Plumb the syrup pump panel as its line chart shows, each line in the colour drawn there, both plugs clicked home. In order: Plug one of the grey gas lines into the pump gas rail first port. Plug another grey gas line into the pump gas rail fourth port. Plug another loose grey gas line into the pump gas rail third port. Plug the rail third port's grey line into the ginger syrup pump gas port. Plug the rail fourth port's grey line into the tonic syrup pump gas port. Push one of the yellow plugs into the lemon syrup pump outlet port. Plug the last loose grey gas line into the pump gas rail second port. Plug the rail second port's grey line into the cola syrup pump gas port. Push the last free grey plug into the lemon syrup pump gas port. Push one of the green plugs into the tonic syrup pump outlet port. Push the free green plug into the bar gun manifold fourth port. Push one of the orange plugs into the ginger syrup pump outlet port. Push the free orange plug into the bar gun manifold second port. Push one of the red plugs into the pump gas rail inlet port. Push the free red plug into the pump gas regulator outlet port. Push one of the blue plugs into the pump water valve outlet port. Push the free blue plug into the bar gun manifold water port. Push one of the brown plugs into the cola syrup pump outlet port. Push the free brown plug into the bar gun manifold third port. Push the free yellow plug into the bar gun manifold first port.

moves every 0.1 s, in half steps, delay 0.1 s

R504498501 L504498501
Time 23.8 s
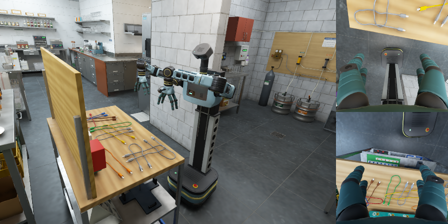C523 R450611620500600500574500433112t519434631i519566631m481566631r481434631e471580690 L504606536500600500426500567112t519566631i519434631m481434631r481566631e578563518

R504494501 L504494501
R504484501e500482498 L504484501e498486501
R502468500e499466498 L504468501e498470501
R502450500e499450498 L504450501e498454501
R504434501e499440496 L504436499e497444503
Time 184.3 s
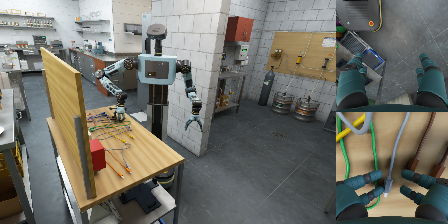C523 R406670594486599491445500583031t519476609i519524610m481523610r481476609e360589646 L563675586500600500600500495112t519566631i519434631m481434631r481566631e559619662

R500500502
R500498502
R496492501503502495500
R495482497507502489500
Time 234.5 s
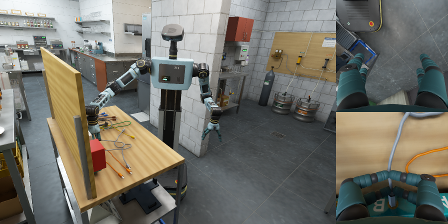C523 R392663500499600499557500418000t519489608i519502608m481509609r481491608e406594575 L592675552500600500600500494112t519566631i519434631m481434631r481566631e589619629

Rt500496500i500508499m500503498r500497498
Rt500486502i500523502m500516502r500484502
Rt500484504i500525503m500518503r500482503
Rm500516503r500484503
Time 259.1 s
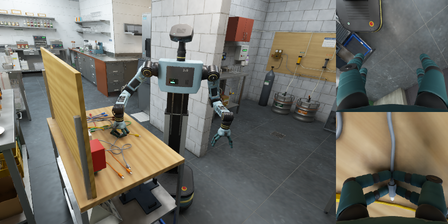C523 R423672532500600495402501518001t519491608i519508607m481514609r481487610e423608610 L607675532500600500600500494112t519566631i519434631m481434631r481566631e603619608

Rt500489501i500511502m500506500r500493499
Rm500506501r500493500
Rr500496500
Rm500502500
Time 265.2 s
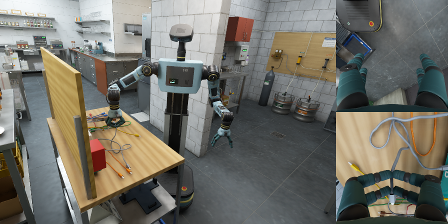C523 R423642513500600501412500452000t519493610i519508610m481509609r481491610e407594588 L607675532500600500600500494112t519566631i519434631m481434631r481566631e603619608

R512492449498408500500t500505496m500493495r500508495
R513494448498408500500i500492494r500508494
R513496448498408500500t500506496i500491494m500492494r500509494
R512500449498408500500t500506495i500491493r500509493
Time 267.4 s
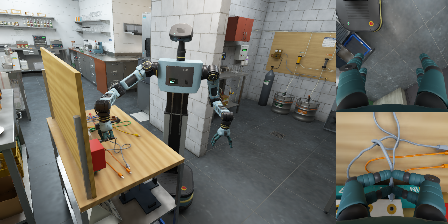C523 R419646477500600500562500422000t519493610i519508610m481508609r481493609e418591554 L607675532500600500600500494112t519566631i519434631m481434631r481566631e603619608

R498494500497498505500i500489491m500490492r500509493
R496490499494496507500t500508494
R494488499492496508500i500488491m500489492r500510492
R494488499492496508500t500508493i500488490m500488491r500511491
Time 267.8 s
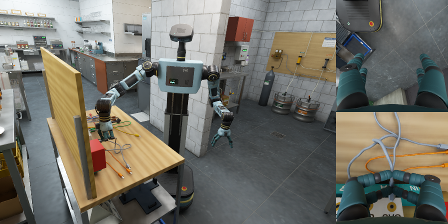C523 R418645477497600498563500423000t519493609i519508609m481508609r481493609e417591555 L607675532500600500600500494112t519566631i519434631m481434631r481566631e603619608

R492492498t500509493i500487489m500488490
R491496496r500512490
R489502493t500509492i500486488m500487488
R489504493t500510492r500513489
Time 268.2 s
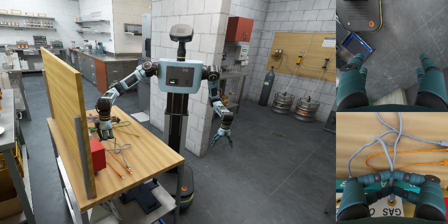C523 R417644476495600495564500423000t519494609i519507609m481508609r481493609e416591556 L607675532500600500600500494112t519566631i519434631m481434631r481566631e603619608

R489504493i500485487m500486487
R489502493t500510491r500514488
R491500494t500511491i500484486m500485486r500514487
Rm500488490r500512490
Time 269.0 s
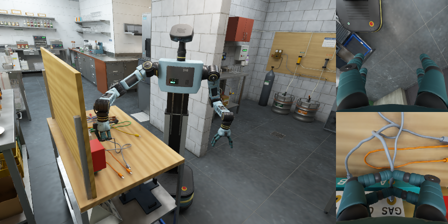C523 R415645474494600495564500423000t519494609i519507609m481505607r481495606e417590554 L607675532500600500600500494112t519566631i519434631m481434631r481566631e603619608

R500500502t500512489i500482483m500486487r500514488
Ri500481482
Rt500513488m500485486r500515487
Ri500481481r500515486
Rm500484485
Rt500514487i500480480m500484484r500516485
Ri500480479m500483484
R498498501t500514486m500483483r500516484
R494500501i500479478r500517484
R492500500500500502500t500515485i500479477m500482482r500517483
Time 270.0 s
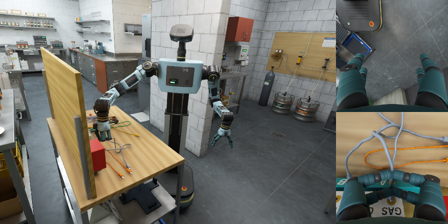C523 R415645474494600495564500423000t519494609i519507609m481505607r481496606e417591554 L607675532500600500600500494112t519566631i519434631m481434631r481566631e603619608

R488500497
R485500494
R484500490
R486500490
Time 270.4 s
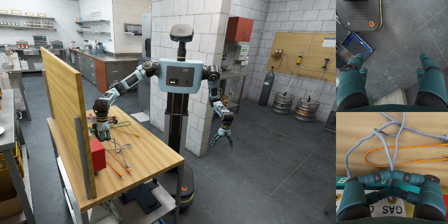C523 R413645474494600495565500424000t519494609i519507609m481505607r481496606e418590553 L607675532500600500600500494112t519566631i519434631m481434631r481566631e603619608

R482498489500500500500
R478500489t500515486i500479478
R477502486t500513488i500481481m500485485r500515486
R475504486t500512490i500483484m500487488r500513489
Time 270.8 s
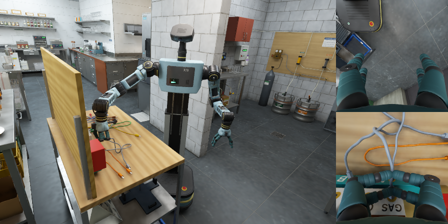C523 R412644473493600495565500424000t519494609i519507609m481505607r481496606e418590552 L608675532500600500600500495112t519566631i519434631m481434631r481566631e603619608

R477502486
R473502485m500486488
R469504482t500512489i500482483m500486487r500514488
R491508496i500481482m500485486r500514487
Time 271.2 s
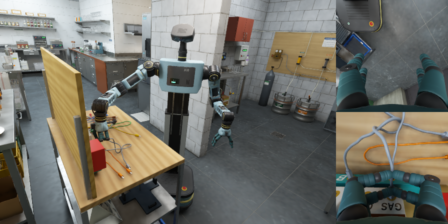C523 R412644472493600495565500424000t519494609i519507609m481505607r481495606e419589550 L608675533500600500600500495112t519566631i519434631m481434631r481566631e603619608

Rt500513488r500515487
R493508496502500499500i500481481m500484485r500515486
R491506496
Rt500514487i500480480m500484485r500516485
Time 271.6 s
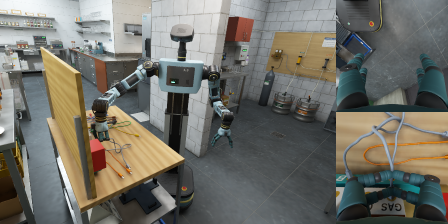C523 R412644472493600494565500424000t519494609i519507609m481505607r481496606e419590551 L607675532500600500600500494112t519566631i519434631m481434631r481566631e603619608

Ri500480479m500483484
R496506499t500514486i500479478m500483483r500516484
R501504504t500515486r500517484
R502504507r500517483
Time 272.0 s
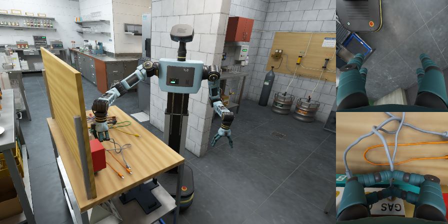C523 R412644472493600495565501424000t519494609i519507609m481505607r481496606e419590551 L607675532500600500600500494112t519566631i519434631m481434631r481566631e603619608

Rt500513488i500481481m500484485r500515486
Rt500512490i500483484m500486488r500513489
Rt500510492i500485487m500489491r500511492
R499502504t500509493i500487490m500491493r500508494
Rt500507495i500490492m500494495r500506496
Rt500505496i500492494m500495497r500504498
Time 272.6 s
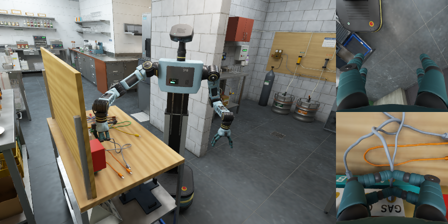C523 R413645473493600495565501424000t519494609i519507610m481506607r481496606e418590552 L607675532500600500600500494112t519566631i519434631m481434631r481566631e603619608

R501502504t500496499i500501497m500504500r500495501
R503502505t500486501i500513501m500515503r500483504
Rt500484501i500519501m500519503r500479504
R501498504t500484501i500517502r500482503
Rt500491501
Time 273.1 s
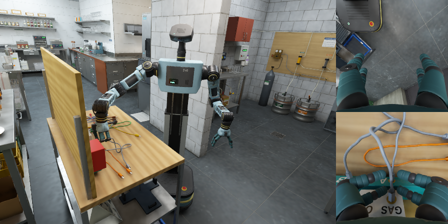C523 R413645473494600495565501424024t519480610i519520610m481520610r481480610e418590552 L607675532500600500600500494112t519566631i519434631m481434631r481566631e603619608

R503494505
R503494503m500502500
R503486503r500500501
R503474503
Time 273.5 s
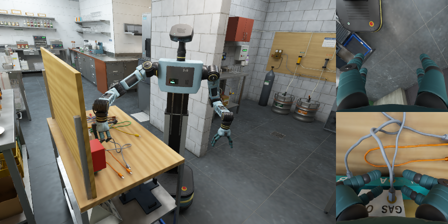C523 R413644473494600495565501424037t519473611i519526611m481526611r481474610e418590553 L607675532500600500600500494112t519566631i519434631m481434631r481566631e603619608

R517464514501500496500
R545458536504500493500
R565460553506500491500
R570468558506500491500
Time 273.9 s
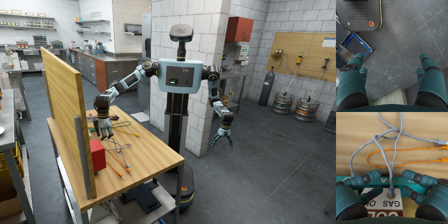C523 R416640475495600496565500424037t519473611i519526611m481526611r481474611e416590554 L607675532500600500600500494112t519566631i519434631m481434631r481566631e603619608

R562478552506500491500
R548486540506500493500
R535492527505500495500
R521494515
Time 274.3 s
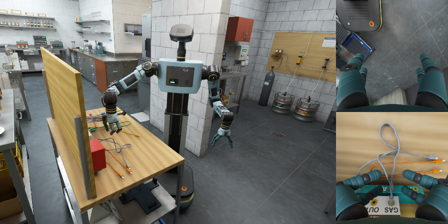C523 R427635484499600499565499424037t519473611i519526611m481526611r481474611e414591559 L607675532500600500600500494112t519566631i519434631m481434631r481566631e603619608

hold
hold
hold
hold
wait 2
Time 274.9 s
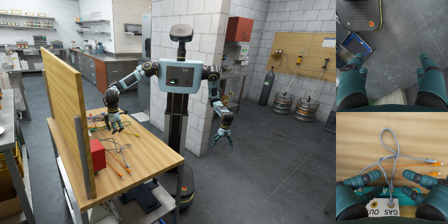C523 R429635485500600500565500424037t519473611i519526611m481526611r481474611e414591560 L607675532500600500600500494112t519566631i519434631m481434631r481566631e603619608

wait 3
R501498502
Re515520497
Re528536496
Re536548496
R501500502500500500500
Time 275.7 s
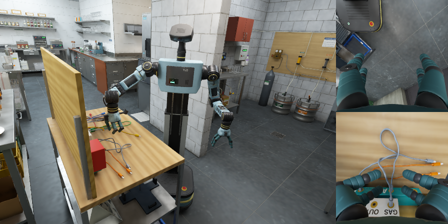C523 R429635485501600500565500424037t519473611i519526611m481526611r481474611e415593560 L607675532500600500600500494112t519566631i519434631m481434631r481566631e603619608

Re521524497
hold
hold
hold
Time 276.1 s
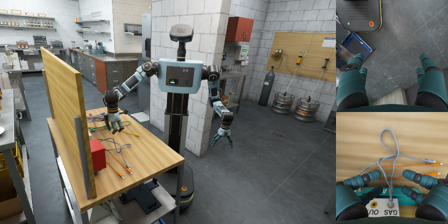C523 R429635485501600500565499424037t519473611i519526611m481526611r481474611e419598559 L607675532500600500600500494112t519566631i519434631m481434631r481566631e603619608

hold
R508500494500486500500
R516502485500470500500
R527506472500446500500
R537508459500428500500
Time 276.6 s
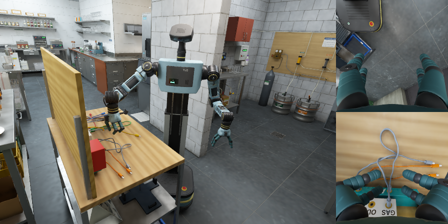C523 R430635484501600500570500428037t519473611i519526611m481526611r481474611e420598558 L607675532500600500600500494112t519566631i519434631m481434631r481566631e603619608

R542510453500418500500
R545510451498414500500
R545508451498412501500
R543508451498412501500
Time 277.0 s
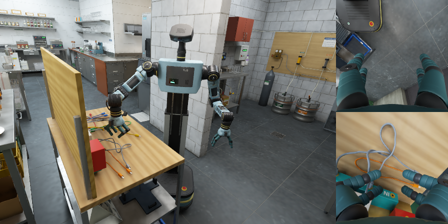C523 R436637477501600501593500464037t519473611i519526611m481526611r481474611e424596551 L607675532500600500600500494112t519566631i519434631m481434631r481566631e603619608

R543508451498412501500
R543512451498412500500
R546522447498412500500
R548536448498416500500
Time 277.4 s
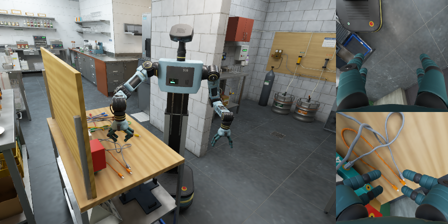C523 R442639470500600501600500508037t519473611i519526611m481526611r481474611e429592543 L607675532500600500600500494112t519566631i519434631m481434631r481566631e603619608

R541556456498438500500
R530568468498462501500
R519566480
R511554488
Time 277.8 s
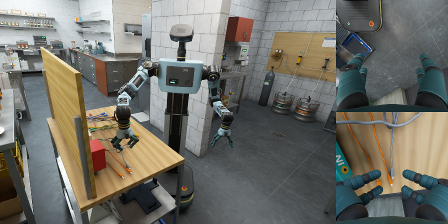C523 R449645461500600501587499550037t519473611i519526611m481526611r481474611e438590536 L607675532500600500600500494112t519566631i519434631m481434631r481566631e603619608

R505534495
hold
hold
hold
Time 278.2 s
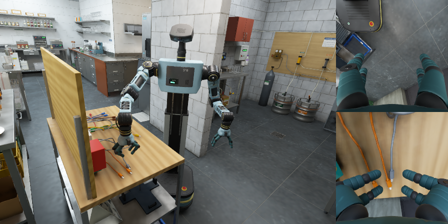C523 R451654459499600501584500554037t519473611i519526611m481526611r481474611e443591534 L607675532500600500600500494112t519566631i519434631m481434631r481566631e603619608

hold
R499512504t500503498i500497499m500497499r500502498
R497528505
R496540509499500498500
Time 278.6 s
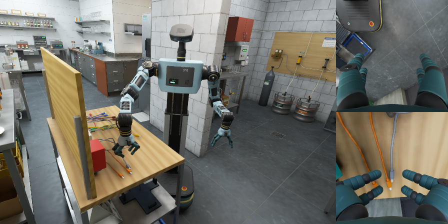C523 R451655459499600500585500553034t519475610i519525610m481525610r481475610e443591534 L607675532500600500600500494112t519566631i519434631m481434631r481566631e603619608

R494544509t500503498i500494497m500494497r500505497
R494540509t500501500i500499500m500499500r500501500
R496532507
R497520505500498500500i500502501m500502501r500499501
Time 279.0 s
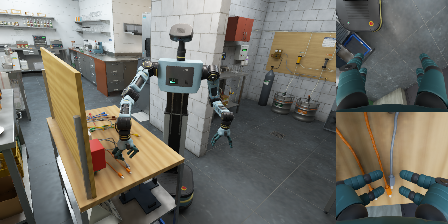C523 R450662460501600500585500553028t519477609i519522609m481522609r481478609e444593535 L607675532500600500600500494112t519566631i519434631m481434631r481566631e603619608

R499508504i500501500m500501500
hold
hold
R496510507t500505500i500495500m500495500r500505500
R493522513501500502500
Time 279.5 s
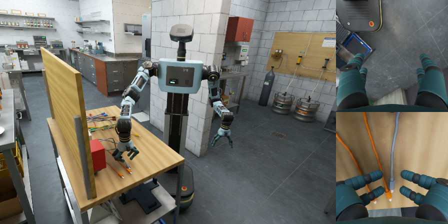C523 R450664460500600500584499554030t519477609i519523609m481523609r481477609e445593535 L607675532500600500600500494112t519566631i519434631m481434631r481566631e603619608

R493530513t500505500i500495500m500495500r500505500
R496530509t500501500i500499500m500499500r500501500
R499528506t500504498i500494497m500494497r500506497
R499526504t500501500i500499500m500499500r500501500
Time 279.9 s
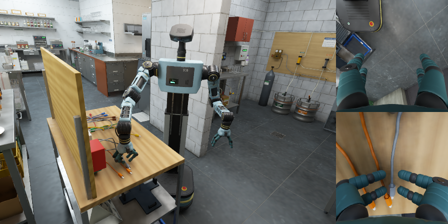C523 R449669461500600501584500554020t519482609i519518609m481518609r481482609e446594535 L607675532500600500600500494112t519566631i519434631m481434631r481566631e603619608

R501520504t500504498i500494497m500494497r500506497
R501514502500500500500t500499501i500501501m500501501r500499501
Rt500502499i500496499m500496499r500504499
Rt500499501i500501502m500502502r500499502
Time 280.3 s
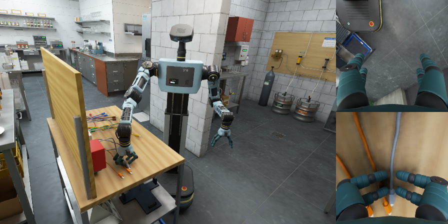C523 R449673462500600501584500554013t519485608i519514607m481514607r481486607e448594534 L607675532500600500600500494112t519566631i519434631m481434631r481566631e603619608

Rt500500501i500501501m500501501
Rr500497502
hold
hold
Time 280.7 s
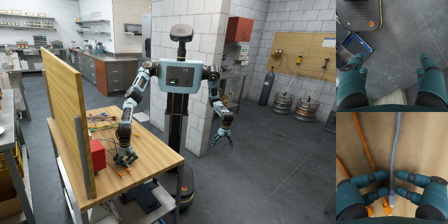C523 R449673462500600501584500554014t519485609i519515609m481515609r481486609e449594534 L607675532500600500600500494112t519566631i519434631m481434631r481566631e603619608

Rr500498501
hold
R497500503
hold
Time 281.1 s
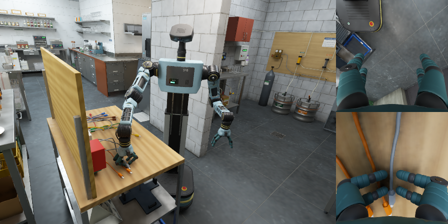C523 R449673462499600501584500554014t519485609i519515609m481515609r481484609e449594534 L607675532500600500600500494112t519566631i519434631m481434631r481566631e603619608

hold
hold
Rt500502500i500498500m500498500r500501501
Rt500505500i500495501m500495501r500504501
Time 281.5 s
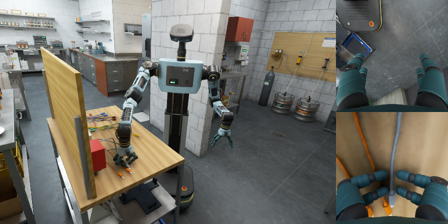C523 R449673462499600501584500554014t519485609i519515609m481515609r481485609e449594534 L607675532500600500600500494112t519566631i519434631m481434631r481566631e603619608

Rt500505500i500495500m500495500r500505500
Rt500505500i500495500m500495500r500505500
Rt500505500i500495500m500495500r500505500
Rt500505500i500495500m500500501r500500501
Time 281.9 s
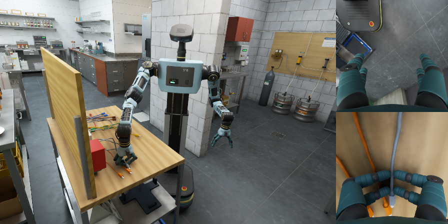C523 R449673462500600501584500554003t519491609i519510609m481510609r481489609e449594534 L607675532500600500600500494112t519566631i519434631m481434631r481566631e603619608

Rt500505500i500495500m500501500r500499500
Rt500502498i500497498m500497498r500503498
Rt500508493i500488490m500487491r500513491
Rt500513487i500481481m500480482r500520483
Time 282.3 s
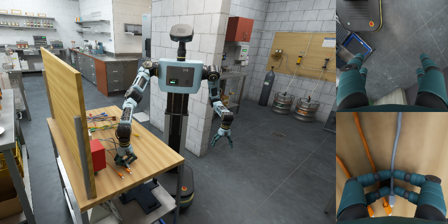C523 R449673462499600501584500554001t519492611i519509611m481510609r481489609e449594534 L607675532500600500600500494112t519566631i519434631m481434631r481566631e603619608

Rt500515485i500478477m500478478r500522478
hold
hold
Ri500480479r500521479
hold
hold
R501502502
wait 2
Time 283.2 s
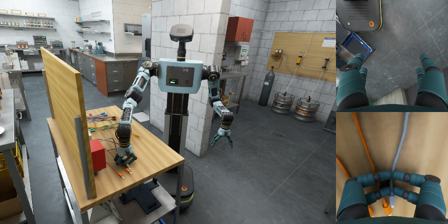C523 R449673462500600501584500554000t519493609i519507608m481508609r481491609e449594534 L607675532500600500600500494112t519566631i519434631m481434631r481566631e603619608

hold
R500482502
R501458504500502500500
R507418514499512498500
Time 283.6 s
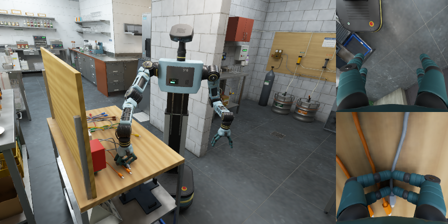C523 R449672461500600501584500554000t519493609i519507608m481508609r481491609e449594534 L607675532500600500600500494112t519566631i519434631m481434631r481566631e603619608

R517388533497524497500
R534380562499546498500
R547390587500566500500
R541406611502578499500
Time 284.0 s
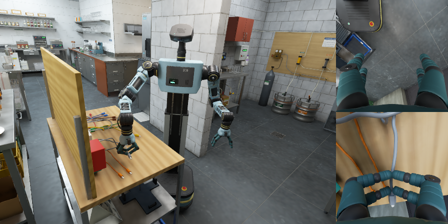C523 R453655467500600499592500540000t519493608i519507608m481508609r481491609e437597541 L607675532500600500600500494112t519566631i519434631m481434631r481566631e603619608

R523418625502582499500
R492432634504578499500e427510589
R465444638504572499500e403476594
R442454638505568497500e393450602
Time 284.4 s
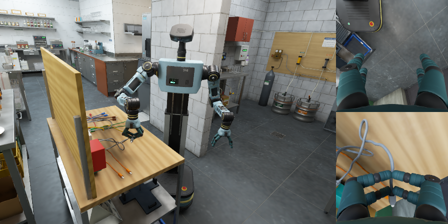C523 R456642487500600498600500495000t519493608i519507608m481508609r481491609e426601555 L607675532500600500600500494112t519566631i519434631m481434631r481566631e603619608

R427462633505566497500e397436611
R404478608505566497500
R382494581504564499500t500514487
R364510552504560499500
